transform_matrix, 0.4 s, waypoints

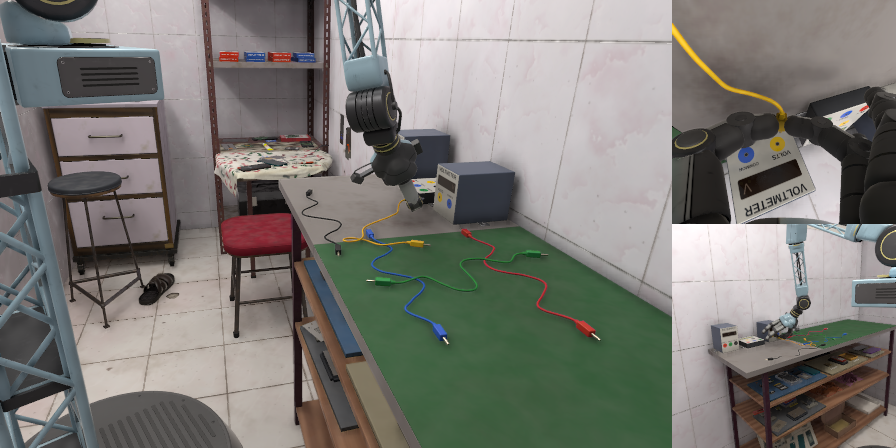R 700 -214 895, 60 9 -80, 37 85 37, 5, tips 0 -17 158, 30 94 177, 0 11 160, -30 94 176. Camera -100 -922 1242, 58 72 -37, 78 -62 2
matrix: -0.714 0.367 0.596 0.700 0.515 0.852 0.092 -0.214 -0.474 0.372 -0.798 0.895; gripper: 0.005; thumb: 0.000 -0.017 0.158; index: 0.030 0.094 0.177; middle: 0.000 0.011 0.160; ring: -0.030 0.094 0.176

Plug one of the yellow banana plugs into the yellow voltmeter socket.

matrix: -0.719 0.360 0.595 0.703 0.509 0.855 0.097 -0.216 -0.474 0.373 -0.798 0.895; gripper: 0.000; thumb: 0.000 -0.011 0.155; middle: 0.000 0.000 0.154; ring: -0.030 0.095 0.176
